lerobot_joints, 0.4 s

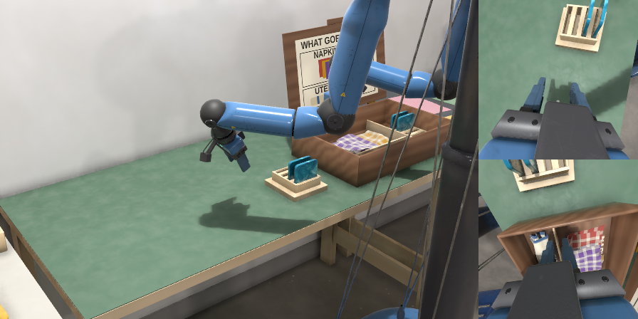R joints -31 2 100 0 -102 -59, 393 -28 951, 0 -1 -100, 100 0 0, 17. L joints 43 4 91 31 -105 -128, 401 365 945, 20 -50 -84, -98 -5 -20, 50. Torso joints 843. Base. Camera -872 1269 1678, 74 -53 -42, -58 -81 -1
{"right_j1.pos": -31.3, "right_j2.pos": 1.8, "right_j3.pos": 100.1, "right_j4.pos": -0.5, "right_j5.pos": -102.1, "right_j6.pos": -58.9, "right_grip.pos": 18, "left_j1.pos": 43.3, "left_j2.pos": 3.5, "left_j3.pos": 90.7, "left_j4.pos": 31.1, "left_j5.pos": -104.8, "left_j6.pos": -127.9, "left_grip.pos": 53, "t1.pos": 843.2, "forward.pos": 0.0, "left.pos": 0.0, "turn_left.pos": 0.0}

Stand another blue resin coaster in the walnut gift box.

{"right_j1.pos": -43.0, "right_j2.pos": 7.9, "right_j3.pos": 92.4, "right_j4.pos": -0.1, "right_j5.pos": -100.2, "right_j6.pos": -47.6, "right_grip.pos": 18, "left_j1.pos": 43.3, "left_j2.pos": 3.5, "left_j3.pos": 90.7, "left_j4.pos": 31.1, "left_j5.pos": -104.8, "left_j6.pos": -128.0, "left_grip.pos": 53, "t1.pos": 843.3, "forward.pos": 0.0, "left.pos": -0.2, "turn_left.pos": 0.0}
